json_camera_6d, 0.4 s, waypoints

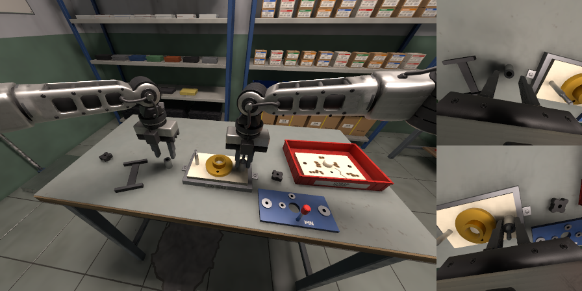R 78 56 462, 0 76 65, 99 9 -11, 23. L -178 28 489, 0 76 65, 99 9 -10, 43. Base. Head 1 40. Camera 400, 0 -76 -64
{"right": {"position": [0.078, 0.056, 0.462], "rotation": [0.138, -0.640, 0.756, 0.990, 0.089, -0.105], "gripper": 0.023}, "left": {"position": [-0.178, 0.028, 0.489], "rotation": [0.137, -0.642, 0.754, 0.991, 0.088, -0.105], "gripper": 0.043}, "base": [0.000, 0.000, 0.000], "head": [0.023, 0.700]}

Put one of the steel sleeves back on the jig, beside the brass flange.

{"right": {"position": [0.078, 0.055, 0.462], "rotation": [0.138, -0.641, 0.755, 0.990, 0.089, -0.105], "gripper": 0.043}, "left": {"position": [-0.178, 0.052, 0.509], "rotation": [0.137, -0.642, 0.754, 0.991, 0.088, -0.105], "gripper": 0.043}, "base": [0.000, 0.000, 0.000], "head": [0.023, 0.700]}
